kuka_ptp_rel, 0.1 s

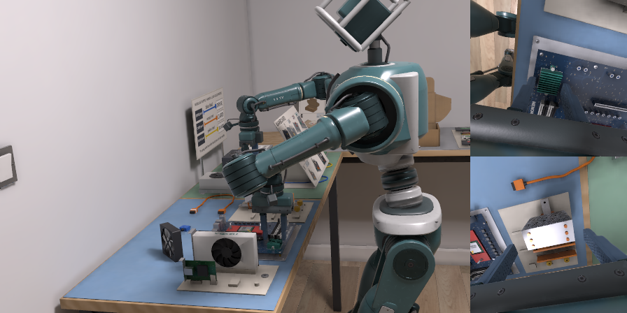R joints 87 60 -93 99 -92 84 -140, 465 -312 160, 0 0 -100, -1 -100 0, 110. L joints 69 30 -99 119 -116 81 2, 314 70 47, 0 -1 -100, 100 -1 0, 43. Torso joints 459. Base. Camera -23 1584 638, 27 -94 -22, -96 -26 -8

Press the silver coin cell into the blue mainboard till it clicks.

L: PTP_REL {A1 -0.01, A2 2.81, A3 -0.43, A4 2.94, A5 -0.69, A6 0.01, A7 0.20}
